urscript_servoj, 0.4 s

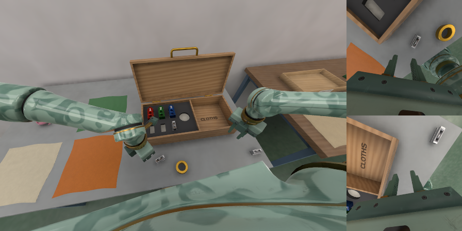R joints 90 86 -112 137 94 -85 140, 282 -346 125, 0 0 -100, -88 -48 -1, 33. L joints 97 19 -116 125 -128 80 -156, 297 56 119, 0 0 -100, -88 -47 0, 36. Torso joints 386. Base. Head -14 54. Camera 120 -18 593, 56 -14 -81, -25 -97 0
servoj([1.5722, 1.4955, -1.9579, 2.3828, 1.6441, -1.4868, 2.4465]) # right
rq_move(180) # right
servoj([1.6843, 0.3243, -2.0333, 2.1842, -2.2263, 1.4012, -2.7181]) # left
rq_move(172) # left
set_torso([0.386])
set_base([0.000, 0.000, 0.0000])
set_head([-0.2506, 0.9495])

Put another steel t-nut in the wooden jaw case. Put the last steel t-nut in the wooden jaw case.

servoj([1.5219, 1.7430, -1.9611, 2.3533, 1.6121, -1.4039, 2.4131]) # right
servoj([1.6424, 0.2108, -2.0548, 2.1070, -2.2371, 1.3722, -2.7749]) # left
set_base([0.000, 0.000, -0.0003])
